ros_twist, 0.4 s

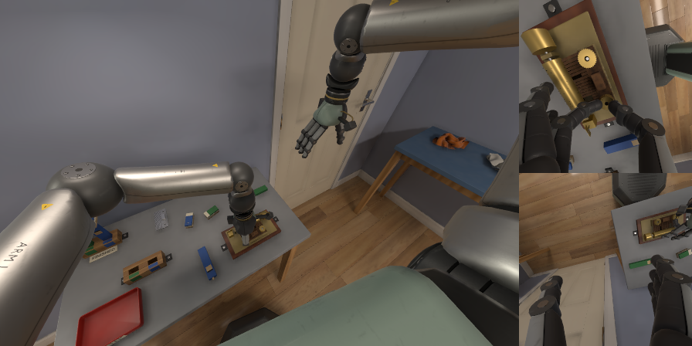R 502 -379 351, 0 0 -100, 0 100 0, 126, tips 0 -75 145, 23 74 147, 0 74 147, -23 74 147. L 419 -79 69, 0 0 -100, -96 26 0, 7, tips 0 13 143, 23 -81 144, 0 -12 145, -23 -81 144. Base. Camera 131 -30 693, 66 -23 -71, -34 -94 0

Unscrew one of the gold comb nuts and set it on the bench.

right_twist: {linear: {x: 0.000, y: 0.000, z: 0.000}, angular: {x: 0.00, y: 0.00, z: 0.00}}
right_gripper: {position: 0.126}
right_thumb: {thumb_x: 0.000, thumb_y: 0.000, thumb_z: 0.000}
right_index: {index_x: 0.000, index_y: 0.000, index_z: 0.000}
right_middle: {middle_x: 0.000, middle_y: 0.000, middle_z: 0.000}
right_ring: {ring_x: 0.000, ring_y: 0.000, ring_z: 0.000}
left_twist: {linear: {x: -0.002, y: -0.001, z: 0.005}, angular: {x: -0.01, y: 0.01, z: -1.68}}
left_gripper: {position: 0.027}
left_thumb: {thumb_x: 0.000, thumb_y: 0.025, thumb_z: 0.006}
left_index: {index_x: 0.000, index_y: -0.033, index_z: -0.024}
left_middle: {middle_x: 0.000, middle_y: -0.026, middle_z: 0.007}
left_ring: {ring_x: 0.000, ring_y: -0.031, ring_z: -0.023}
cmd_vel: {linear: {x: 0.000, y: 0.000}, angular: {z: 0.000}}
